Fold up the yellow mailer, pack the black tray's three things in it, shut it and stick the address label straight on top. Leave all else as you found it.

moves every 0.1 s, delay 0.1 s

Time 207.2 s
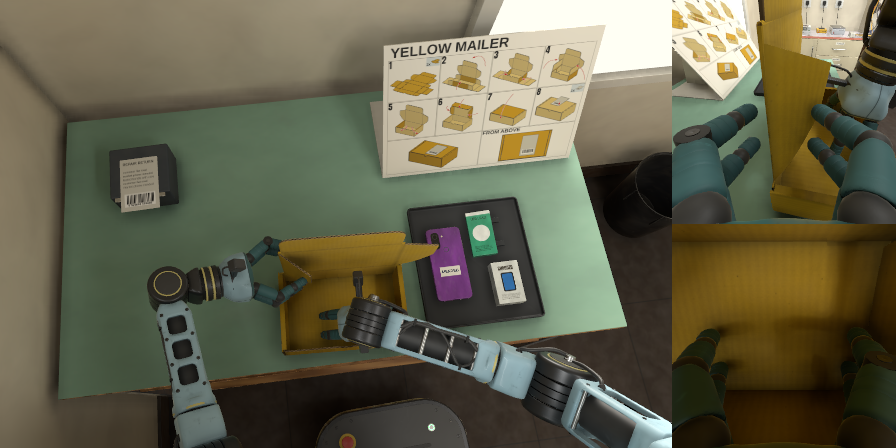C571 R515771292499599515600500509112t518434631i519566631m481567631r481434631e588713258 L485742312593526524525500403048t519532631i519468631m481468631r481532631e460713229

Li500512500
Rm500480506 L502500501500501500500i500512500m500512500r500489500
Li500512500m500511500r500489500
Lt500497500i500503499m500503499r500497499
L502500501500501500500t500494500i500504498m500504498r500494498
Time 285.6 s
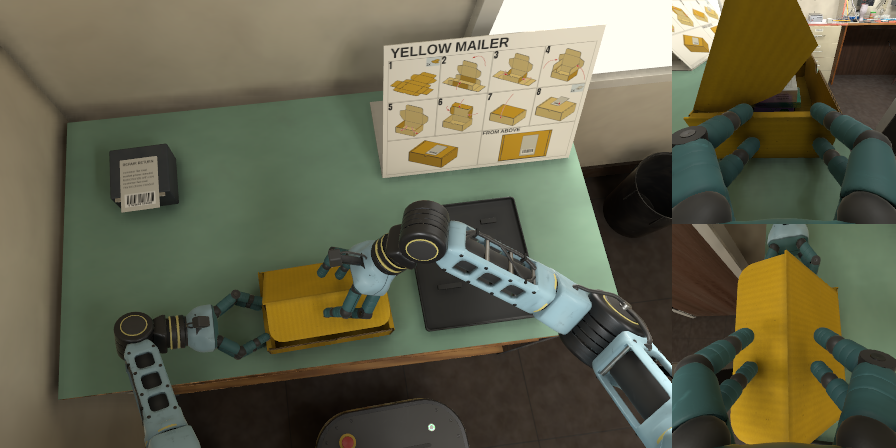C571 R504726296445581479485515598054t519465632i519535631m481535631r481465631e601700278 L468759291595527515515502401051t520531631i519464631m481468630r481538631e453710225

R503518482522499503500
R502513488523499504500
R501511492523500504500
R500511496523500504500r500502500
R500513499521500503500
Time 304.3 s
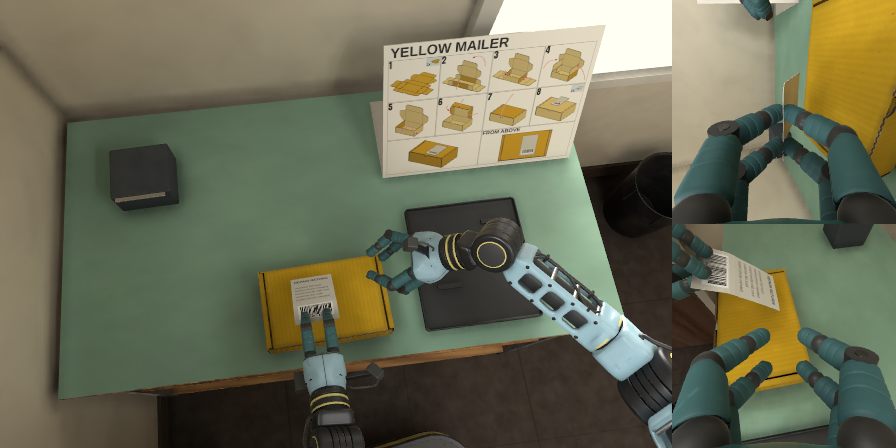C571 R523736312423564502502500600024t519480631i519520631m481520631r481480631e620701257 L496733288486538591506593463000t519505630i519494630m481494630r481505630e501722161

Rt500504500i500495500m500495500r500505500 L500499499e463498505
L502502499504500500500e477498501
Rt500501500i500498500m500499500r500502500 L505505499508500501500e498499496
Rt500505498i500492497m500492497r500509497 L511510499513500502500e525500490
R500500499t500502500i500499500m500499500r500501500 L515515499516500503500e549498488
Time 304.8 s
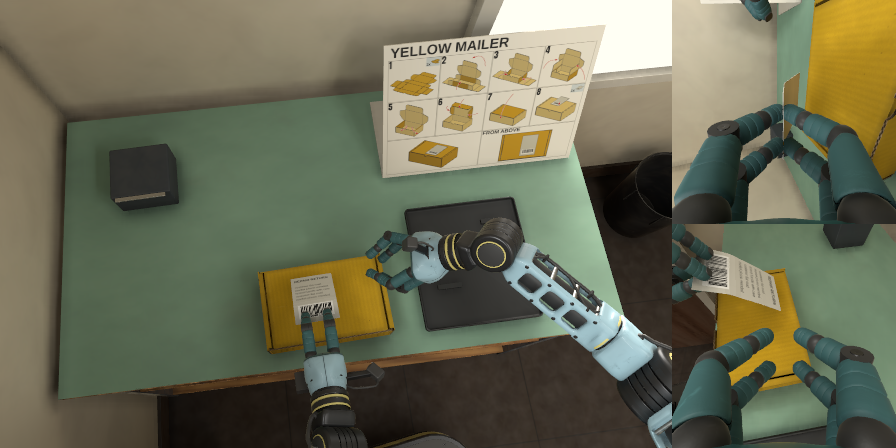C571 R523736312423564502502500600017t519483631i519516631m481516631r481484631e620701257 L496733288485535593506594466000t519505630i519494630m481494630r481505630e491722162

R492503498t500505498i500492497m500492497r500508497 L515524499514500503500e560496492
R480508496t500509497i500486494m500486494r500514494 L511532498510501502500
R467513495t500499501i500502501m500502501r500497501 L507534498504501501500
R458516494 L503529498499501499500
R457516493 L501520499492500498500
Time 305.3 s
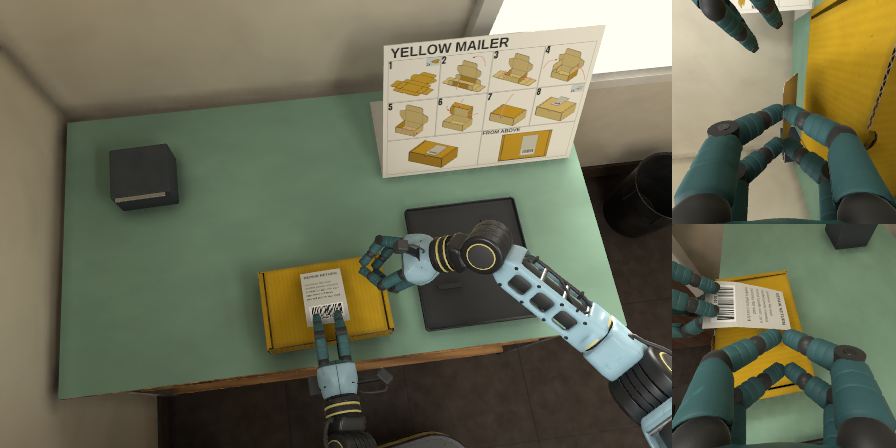C571 R518738311423564501502500600000t519491629i519506627m481507628r481493628e615701257 L501743288485518597503598482000t519505630i519494630m481494630r481505630e512720159

R459514492 L499512500486499498500
R464512492 L499507500481499497500
R469512493 L500506499479500497500e443505516
R478512495 L501505499478501496500
R486511496 L501503500478501497500
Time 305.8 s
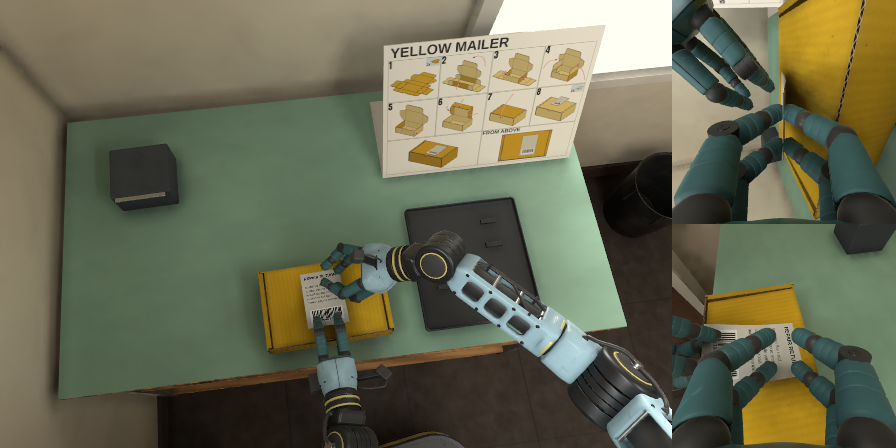C571 R502745309423564501502500600013t519485631i519515631m481515631r481485631e600700257 L500749288484536592506593465000t519505630i519494630m481494630r481505630e499722162

R492511497 L501502500481501497500
R495511498 L502500500486501498500t500494497i500515492m500516491r500488494
R496511498 L502500499491501498500
R497511498
R499510498
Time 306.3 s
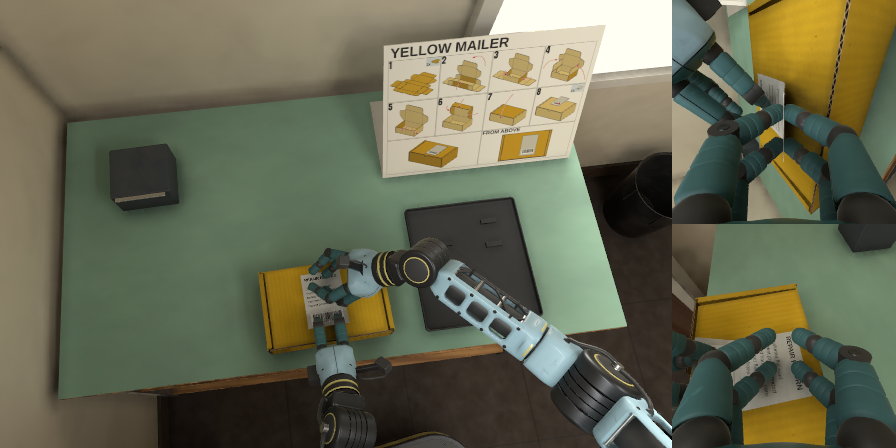C571 R497750308423564502502500600013t519485631i519515631m481515631r481485631e594699256 L501751288487558580509581443000t519506630i519494630m481494630r481506630e489723170

hold
hold
L501500500500500500500
Rm500501502
hold
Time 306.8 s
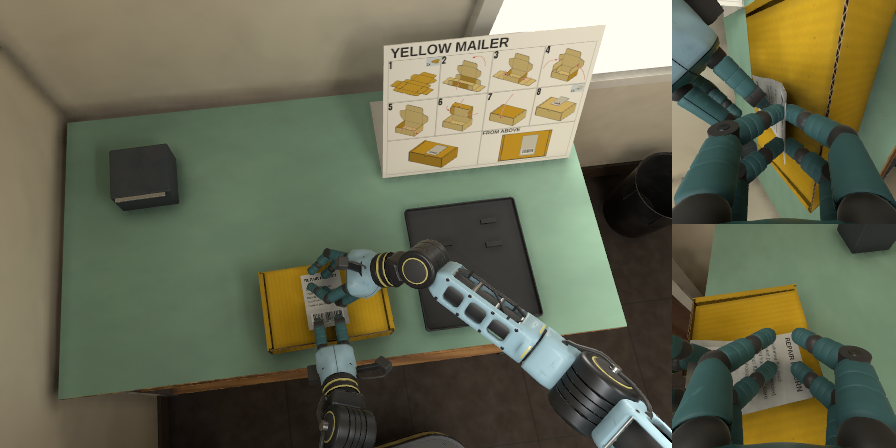C571 R497750308423564502502499600013t519485631i519515631m481514630r481485631e593699256 L501751288487559580509581442000t519506630i519494630m481494630r481506630e489723170

Rm500502502r500499501 L500499500
Rm500502503 Lt500496499i500508496m500508496r500493497
Lt500499500i500501500m500501500r500499500
Rm500503503 Lt500502500i500498500m500498500r500502500
R500509498 Lt500504500i500496500m500496500r500504500
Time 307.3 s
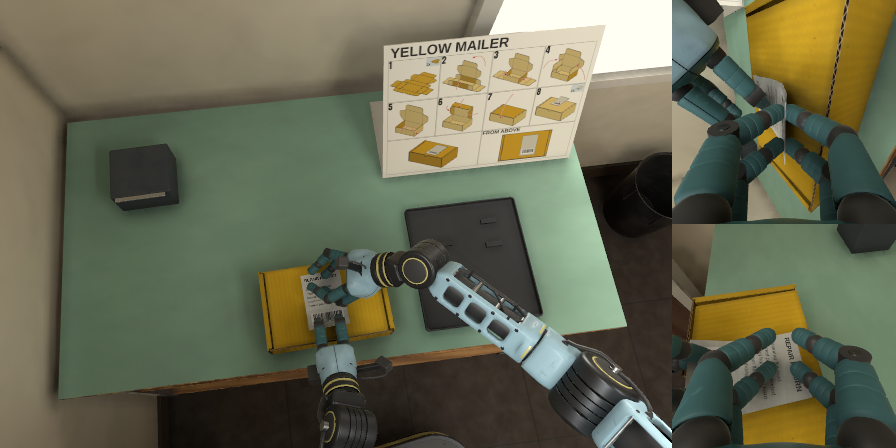C571 R497750309423564503502499600013t519485631i519515631m481514630r481485631e593699256 L501750288487559580509581442000t519506631i519494630m481494630r481506630e489723170

L500500500t500506500i500494500m500494500r500506500
Rm500504503 Lt500507500m500494500r500507500
Lt500506500i500496500r500507500
Rm500505503 Lt500505500i500498500
Lr500504500
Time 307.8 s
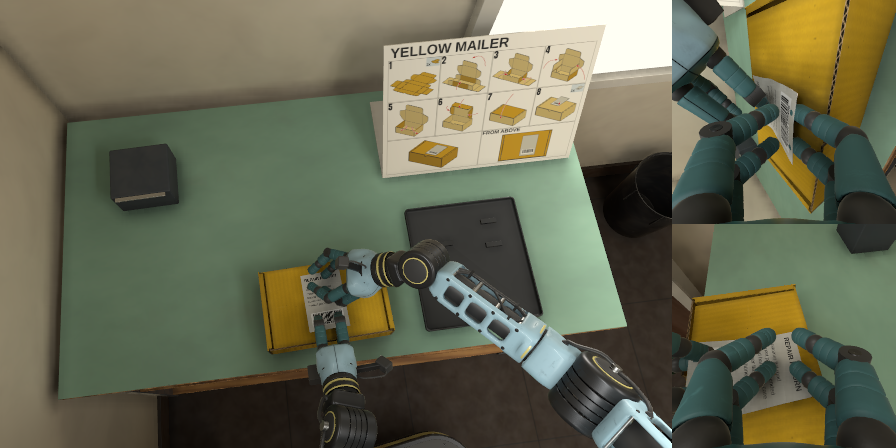C571 R497750309423564503502499600013t519485631i519515631m481513631r481484631e593699256 L501750288487559580509581442011t518515631i519487631m481487630r481515631e489723170

R499509498m500506503r500501500 Lr500502500
Rm500507503 L500500498500502500500t500495499i500507498m500506498r500493498
R499509499 L499500497500505500500t500491497i500513495m500512496r500486495
L499500495500509500500t500489496i500515493m500515494r500483493
Rm500508503 L499500493500510500500t500494497i500509496m500509496r500489496
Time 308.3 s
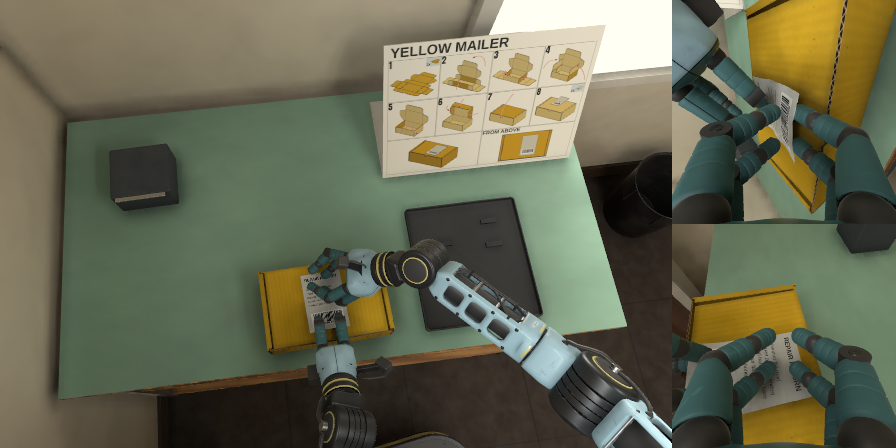C571 R497750309423564502502499600013t519485631i519515631m481513631r481484631e593698256 L501750288490558580507581442000t518511630i519494628m481493628r481509629e487722170

R499509499m500509503 L500500490500510500500t500497499i500503499m500504499r500496499
Rm500510504r500502500 L501500488499508500500t500499500i500501501m500501501r500499501
Rm500511504 L501499487499506500500t501500500i500499501m500499501r500501501
Rm500512504r500503500 L502499487t501501500i500499501m500498501r500502501
Rm500514504 L503499487500502499500t501501500i500498501m500497501r500503501
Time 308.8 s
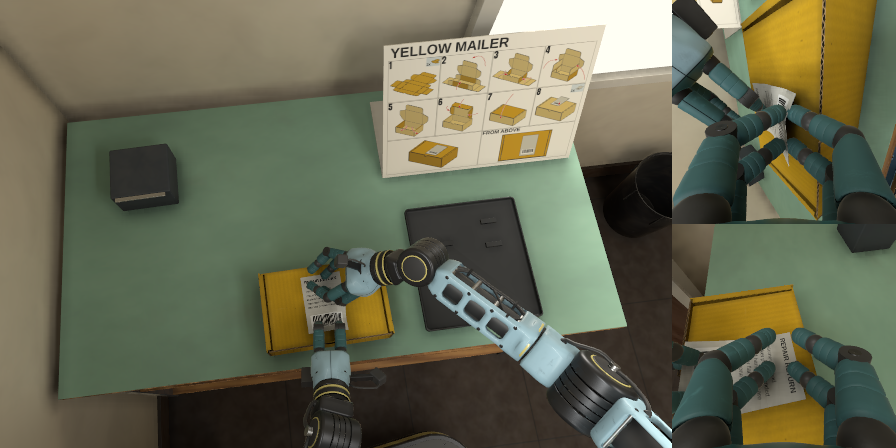C571 R497750309423564502502500600013t519485631i519515631m481510630r481483631e592698256 L501751285498559581500581441000t518510630i519494629m481494629r481509630e480721167

Rm500515504r500504499 L503499486t500501500i500497501m500497501
Rm500517504 L502499486t500499500i500499501m500499501r500499500
Rm500517504r500505499 Li500499501m500499501
Rm500517504r500503500 L500500495t500503500i500494501m500495501r500502499
Lr500504500
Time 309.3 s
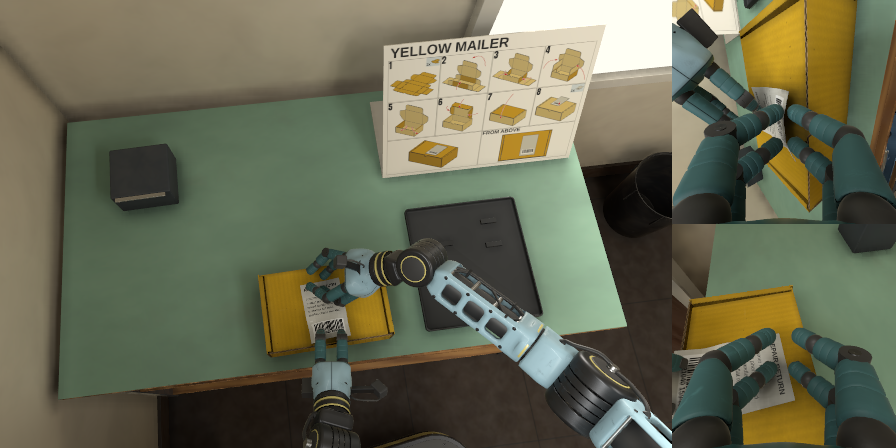C571 R496750308423564502502500600013t519485631i519515631m481513630r481486630e592698256 L502750281500558581500581442002t518510631i519492630m481491630r481511631e479720164

Rm500516504
Lr500503500
Rm500516504r500500501 Lm500499500
Rm500517505r500499501
hold
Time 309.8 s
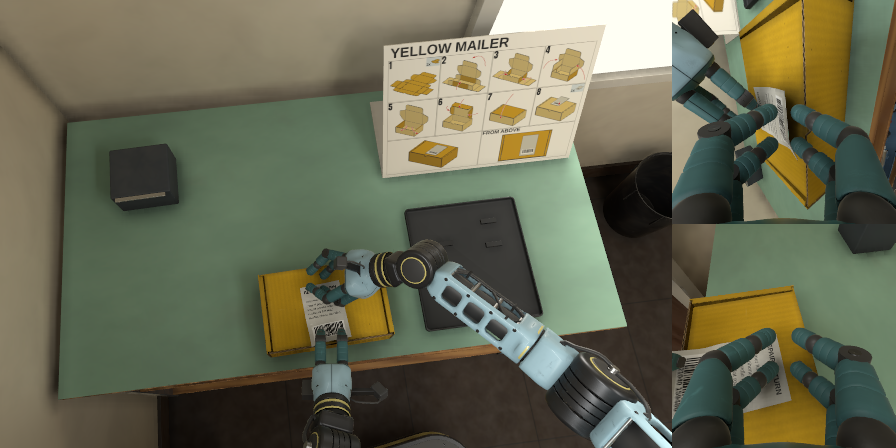C571 R496750308423564502502500600013t519485631i519515631m481514630r481487631e592698256 L502750281500558581500581442011t518514631i519486631m481487631r481515631e479720164

Rr500498501 L499502503
Rm500518504
Lr500499500
Rr500497500
Rm500519504
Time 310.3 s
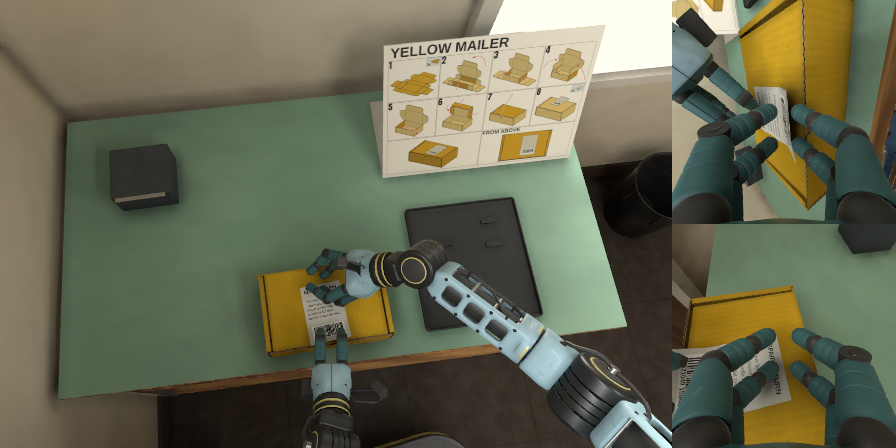C571 R496750308423564502502499600013t519485631i519515631m481514631r481487631e592698256 L502751281500558581500581442011t518514631i519486631m481486631r481515631e479720164

hold
Rr500497501
Rr500497501 Lr500499500
R502509501m500521504
R502508501m500521505r500496502
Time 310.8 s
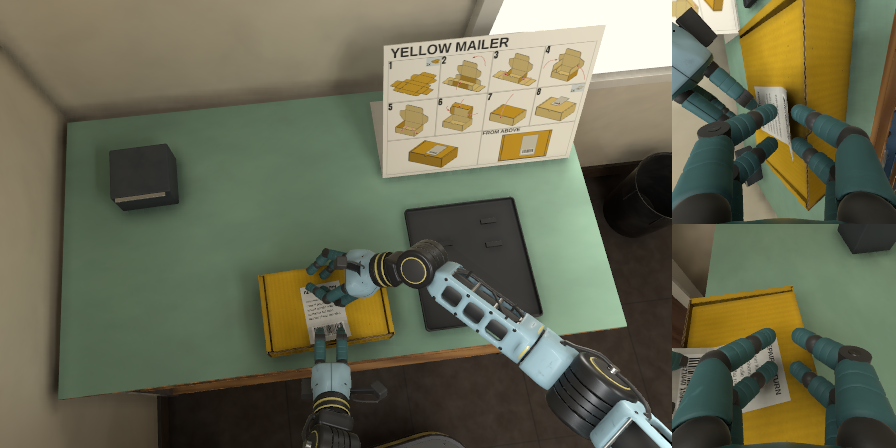C571 R496750308423564502502499600013t519485631i519515631m481513630r481486630e592698256 L502751281500558581500581442012t518514631i519486631m481486631r481515631e479720164

R502505501 Lr500499500
R502501501m500522505
R502498502
R501496501r500498500 L500500502
Rm500515502r500501499 L500499503
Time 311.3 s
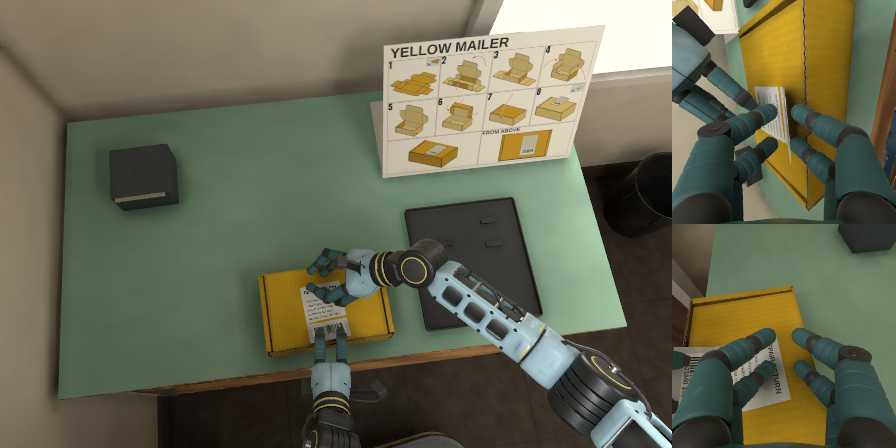C571 R497749309423564502502500600013t519485631i519515631m481523634r481483632e593698256 L502751282500559581500581441012t518514631i519486631m481486631r481513631e479720164

Rm500506500r500502499 L500498505
R501498499500499500500m500489498r500502499 L500498506
Rm500483497 L500498507
Rm500484497 L500499507r500501500
Rm500490497 L500500506
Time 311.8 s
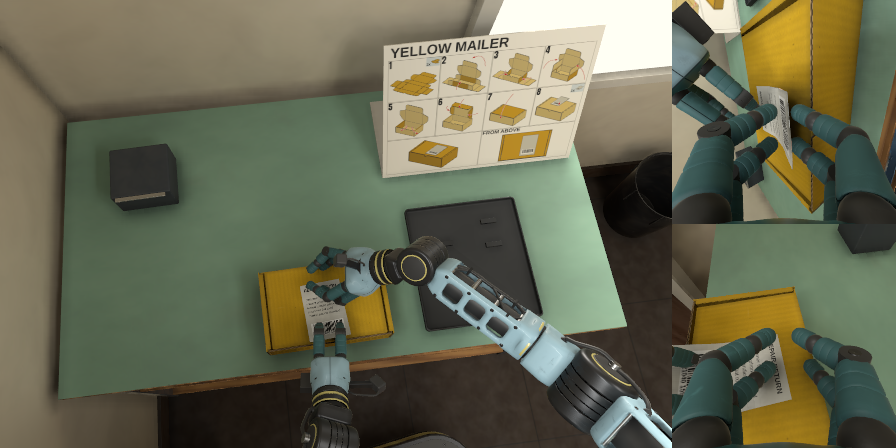C571 R497749309423564501502500600013t519485631i519515631m481525634r481484631e593698256 L501750284500559581500581441012t518514631i519486631m481486631r481513631e479720166

L500500506
L500500504
L500500502
hold
hold
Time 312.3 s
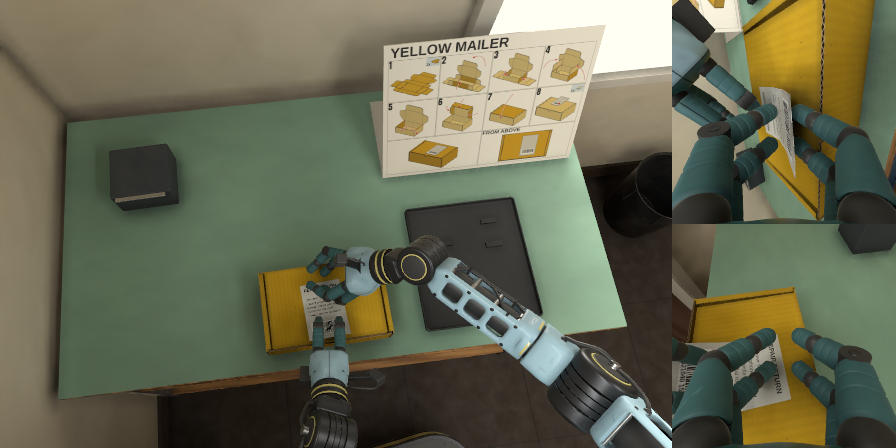C571 R497749309423564501501500600013t519485631i519515631m481515631r481484631e593698256 L501750286500559581500581441012t518514631i519486631m481486631r481514631e480720168

hold
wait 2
L502499498
hold
hold
L501499498
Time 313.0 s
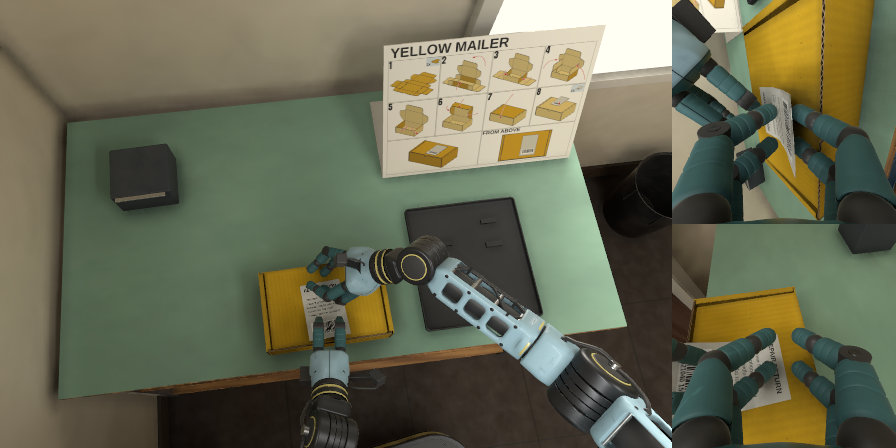C571 R497749309424564501501500600013t519485631i519515631m481515631r481484631e593698256 L501750286500559581500581441012t518514631i519486631m481486631r481514631e480720168

hold
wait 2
L501500498500497500500
L501500496500493500500
L502500494500489500500
L502499493500487501500
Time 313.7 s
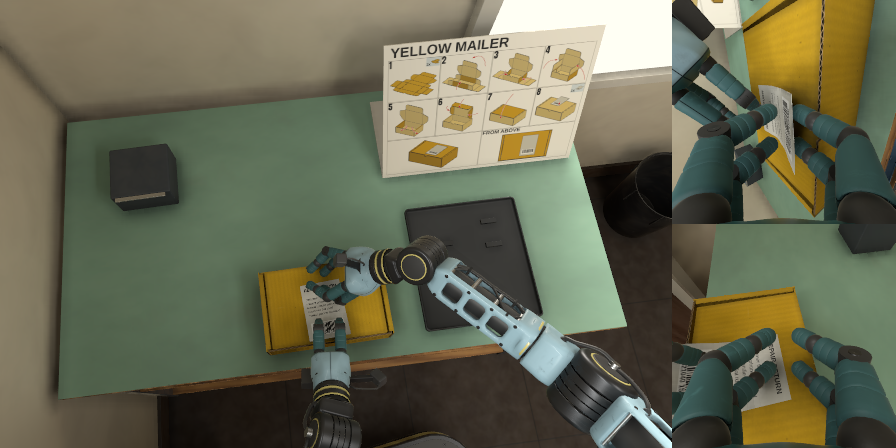C571 R496749309424564501501500600013t519485631i519515631m481515631r481484631e593698256 L501750285497559581503581441012t518514631i519486631m481486631r481514631e481721167

L502500493500487501500
L502500495500489500500
L502500496500493500500
hold
hold
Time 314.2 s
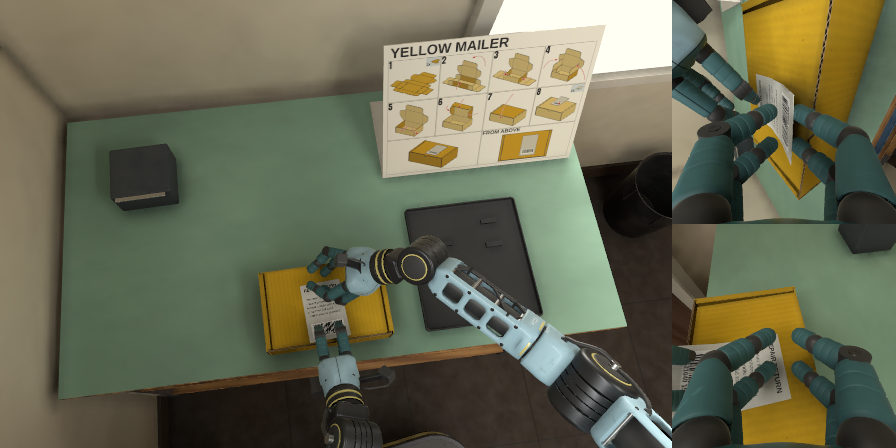C571 R497749309423564501501500600013t519485631i519515631m481515631r481484631e593698256 L501750283484559579512581442012t518514631i519486631m481486631r481514631e493722165

hold
hold
Lt500496500i500505500m500504500r500495500
hold
Lm500504500
Lt500496500i500505500m500505500r500495500
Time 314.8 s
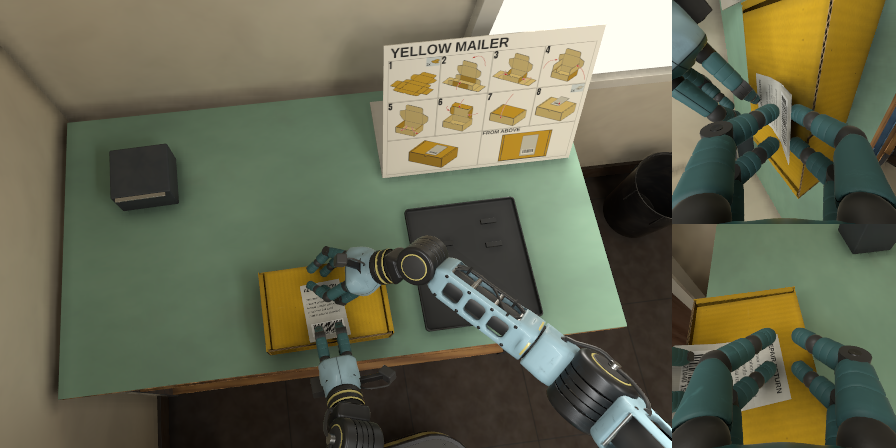C571 R497749309423564501501500600013t519485631i519515631m481515631r481484631e593698256 L501750283484559579512581442006t518511631i519489631m481489631r481511631e493722165

Li500505500r500495500
Lt500496500i500505500m500505500r500495500
Lt500496500i500501500m500500501
Lt500498499i500504498m500504498r500496498
Lt500497498i500507496m500507496r500493496
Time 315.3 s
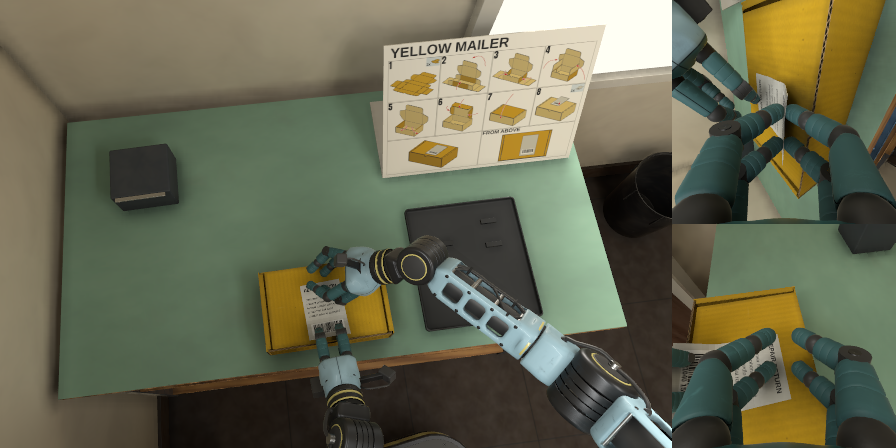C571 R497749309423564501501500600013t519485631i519515631m481515631r481484631e593698256 L501750283484559579512581442000t518508631i519493632m481492632r481507632e493722165

hold
Lm500506497
Li500506498
hold
hold
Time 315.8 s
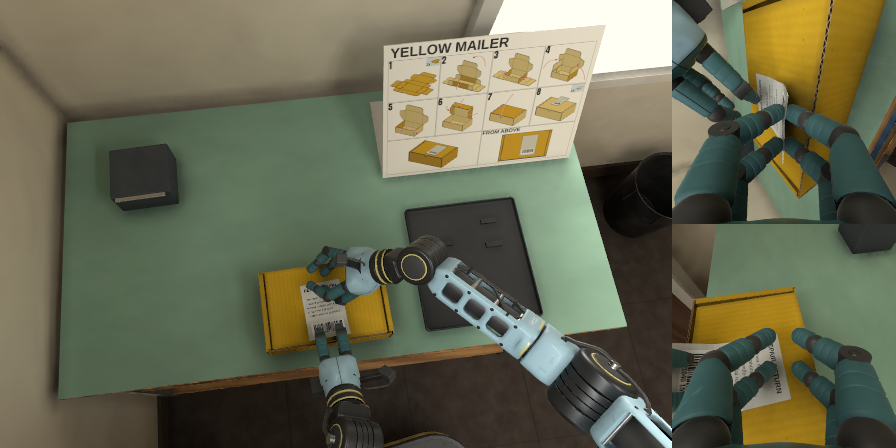C571 R497749309423564501501500600013t519485631i519515631m481515631r481484631e593698256 L501751283484559579512581442000t518507630i519494631m481493631r481506631e493722165

R513497499500501500500 Lr500494498
R525495498 L500498499
R536496495 L500493501499500500500
R539498490e544513496 L500488503497500500500
R537500487 L500484505496500499500
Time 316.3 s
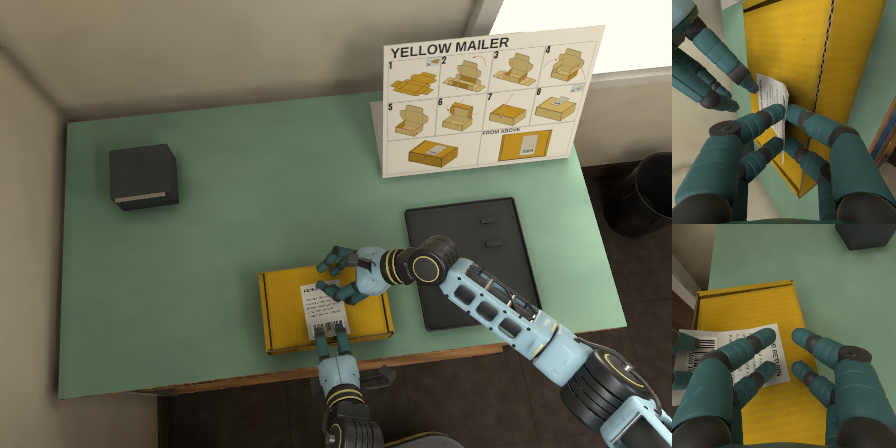C571 R503748309424565502503500600013t519485631i519515631m481515631r481484631e600701256 L501750283484559579512581442000t518507630i519494631m481493631r481506631e493722165

R532503487 L499483507496500499500m500505498
R523507490 L499483508495500499500
R515510493 L498484509495500499500
R507509496 L498485510496500499500
R503505498 L498487509496500499500
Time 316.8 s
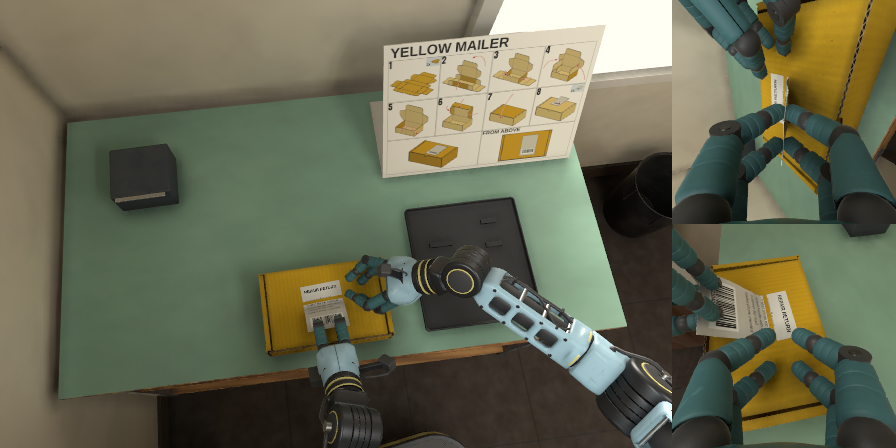C571 R515750305424564502503500600013t519485631i519515631m481515631r481484631e614705253 L501744287485564575513577437000t518507630i519494631m481493631r481506631e492723172

L499489506
L499490503
Rm500502501 L500490501
Rm500503502 L500491500
L500492500501500500500
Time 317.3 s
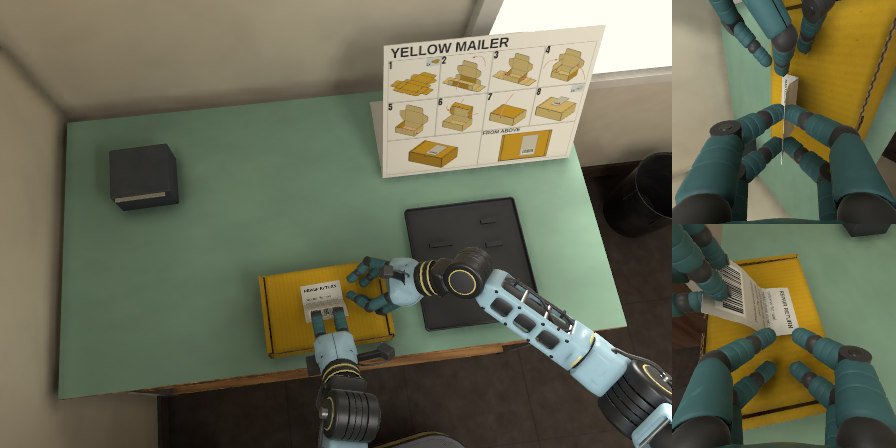C571 R515750305423564502502500600013t519485631i519515631m481513630r481484631e614705253 L500739289485567573513574434000t518507630i519494631m481493631r481505631e492723177

L500493500502500501500
L500492499504500501500
Rm500504502 L501492499506500501500
L501491498507500501500
L501491498507500502500
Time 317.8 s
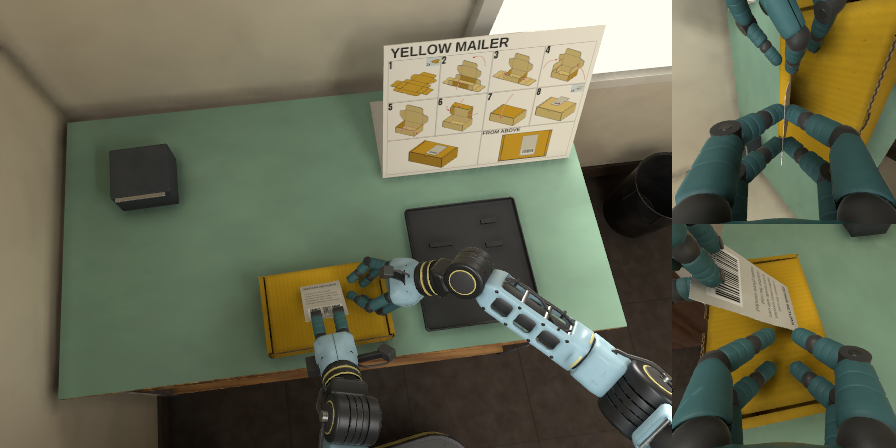C571 R515750304423564502502500600013t519485631i519515631m481513631r481484631e614705253 L500736289485564575513577437000t518507630i519494631m481493631r481505631e492723176

hold
Rm500505502 L501497499503500501500
hold
hold
hold
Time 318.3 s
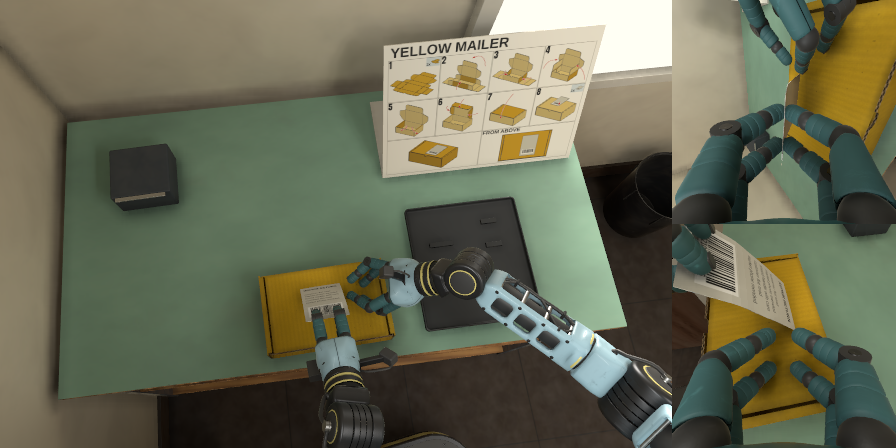C571 R515750304423564502502500600013t519485631i519515631m481514631r481484631e614705253 L500734289484559579511581443000t518507630i519494631m481493631r481505631e492723174

Rm500506502
hold
L500500500
Rm500507502 L499500500
hold
hold
Rm500507502 L500500500
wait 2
R502495500t500505500i500495500m500498501r500505500 L501502500504502501500
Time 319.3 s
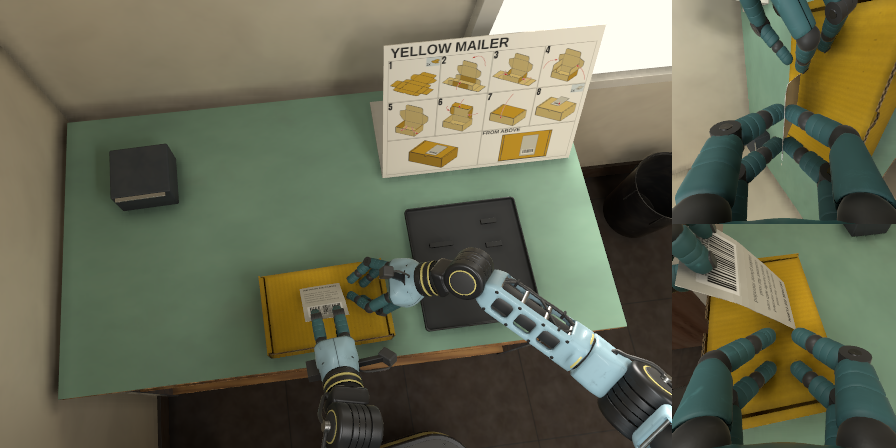C571 R515750304423564502502500600013t519485631i519515631m481514631r481484631e614705253 L500734289484559579511581443000t518507630i519494631m481493631r481505631e492723174

R501487501500500500500m500496500 L502505499509503501500
R498480506502500500500m500496500 L502510498516504503500
R495479510504500501500t500504498i500493497m500492497r500507497 L502513496520504503500
R495485508504500501500t500510495i500485493m500484493r500514493 L501519493522503504500
Rt500499500i500501500m500500501r500500501 L502523492521502503500
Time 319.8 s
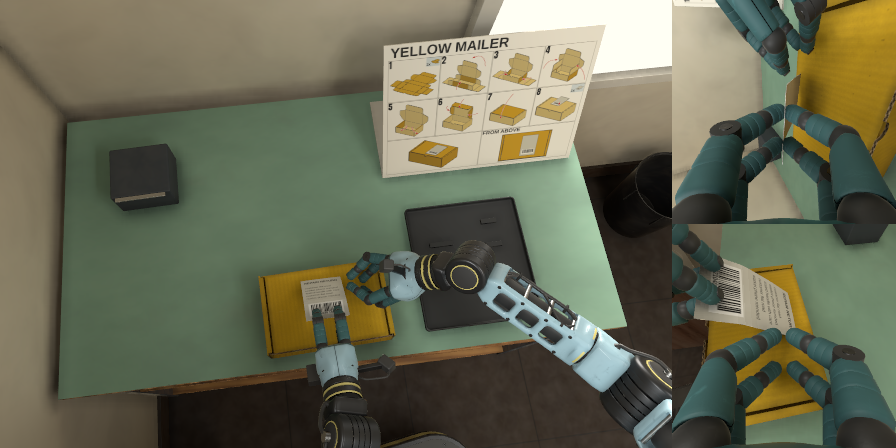C571 R514744307423564504502497600000t519493629i519506629m481506629r481493629e614704255 L500738289486541590507591460000t518507630i519494631m481493631r481505631e492722165

Rt500497502i500504502m500504502r500497502 L503525492517501503500
Rm500504502 L504524492512501502500
L503521493504501501500
R499499499 L502518494498500500500e502499499
R487499498 L500513496491500499500e478502505
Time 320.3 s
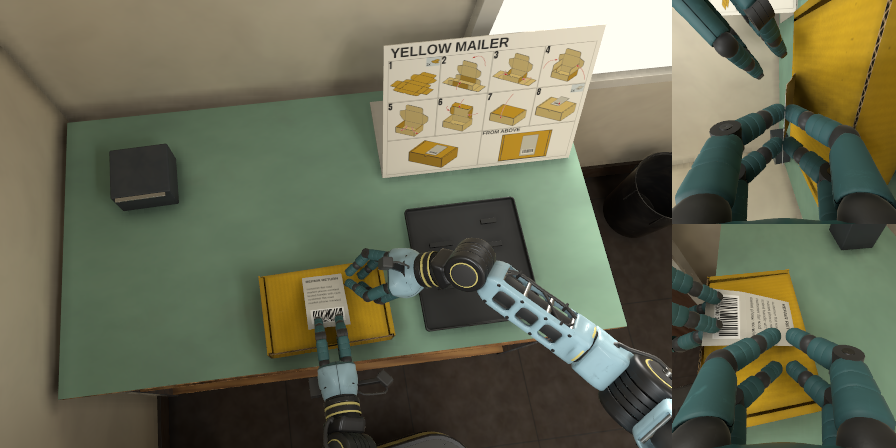C571 R514744308423563504502496600004t519490631i519510631m481510631r481491631e614704255 L501747287486527595504596474000t518507630i519494631m481493631r481505631e503721158

R474500496 L499509498485499498500e465502512
R464504494 L499506499480500497500
R462507492 L500505499478500496500
R469510493 L501503499480501497500
R478511494 L502502499484501498500
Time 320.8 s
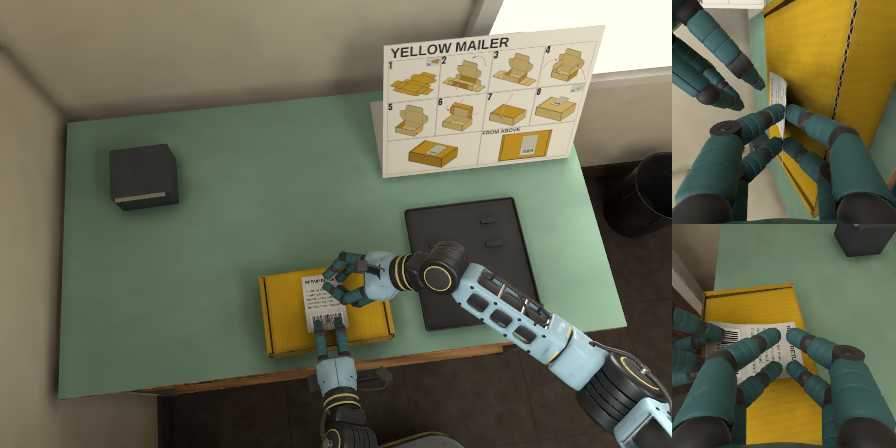C571 R503745306423563504502496600004t519490631i519510631m481510631r481490631e605702255 L501750286486547587507588453000t518507630i519494631m481493631r481505631e492722163

R487512495 L502500499490501499500
R492512496
R496513497
R498512498
R500510498
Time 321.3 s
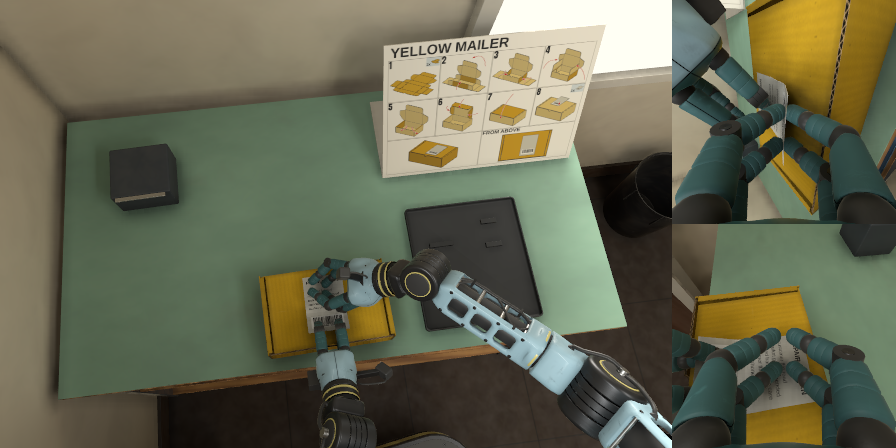C571 R497750305423563504502496600004t519490631i519510631m481510631r481491630e598702254 L501750286488557581508582443000t518507630i519494631m481493631r481506631e488722167

R500509499500500499500r500499501
hold
hold
Rr500498502
hold
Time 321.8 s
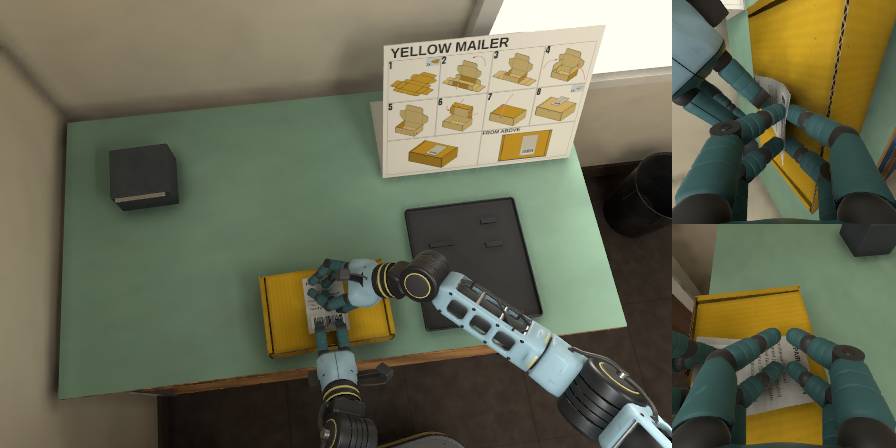C571 R497750305423563505502495600004t519490631i519510631m481510631r481491630e597702254 L501750286488557581508582444000t518507630i519494631m481493631r481506631e488722168

Rm500501501 Lt500499499i500503498m500502499r500497498
Rr500497502 Lt501500500i500501500m500499500r500501500
R500510500 Lt500502500i500498500m500498500r500502500
Lt500504500i500496500m500496500r500504500
Lt500506500i500492500m500494500r500508500
